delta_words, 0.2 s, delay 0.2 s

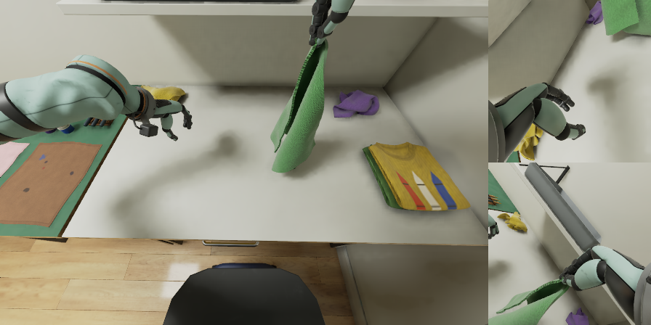R 106 102 278, -6 98 19, -24 -20 95, 0, tips 11 36 104, 18 37 104, 3 42 105. L -171 329 309, 0 100 0, -48 0 -88, 37, tips 12 -15 104, 18 -64 105, 4 -64 105. Base. Head 0 41. Camera 1221, 0 85 53, 100 0 0

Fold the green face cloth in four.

R right 0 tipaway 0t508538473i496477484m502486492 L right 0 close 1t500500500i500500500m500500500 B500500500 E500500
